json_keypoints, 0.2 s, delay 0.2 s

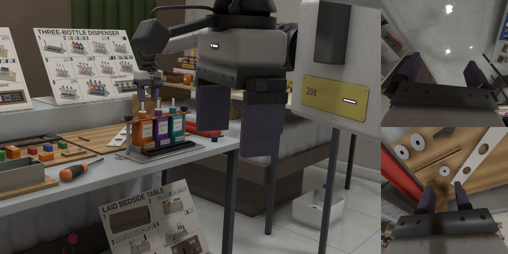R 262 -770 132, 0 0 -100, 98 20 0, 42. L 506 347 294, 0 0 -100, 0 -100 0, 94. Base. Camera 719 740 400, -37 -90 -23, -93 38 4
{"right": {"points": [262.6, -769.3, 251.6, 232.0, -775.9, 131.7, 292.7, -763.8, 131.5]}, "left": {"points": [506.0, 346.9, 414.0, 506.1, 289.8, 294.0, 506.1, 403.8, 293.9]}, "base": [0.0, 0.0, 0.000]}

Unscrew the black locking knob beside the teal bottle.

{"right": {"points": [248.8, -742.0, 296.4, 229.0, -723.6, 176.4, 268.1, -760.2, 176.3]}, "left": {"points": [506.1, 347.0, 414.2, 506.1, 290.0, 294.2, 506.1, 404.0, 294.2]}}
